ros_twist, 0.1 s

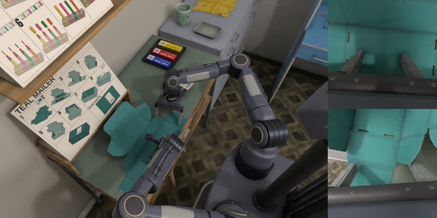R 502 -163 876, -11 40 -91, 97 25 0, 110. L 468 28 868, 45 -1 -89, -2 -100 0, 80. Base. Camera 167 392 1928, 30 -47 -83, -87 -49 -4

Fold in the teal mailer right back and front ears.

right_twist: {linear: {x: -0.100, y: 0.004, z: 0.003}, angular: {x: 0.00, y: 0.00, z: 0.12}}
right_gripper: {position: 0.110}
left_twist: {linear: {x: 0.000, y: 0.000, z: 0.000}, angular: {x: 0.00, y: 0.00, z: 0.00}}
left_gripper: {position: 0.080}
cmd_vel: {linear: {x: 0.000, y: 0.000}, angular: {z: 0.00}}
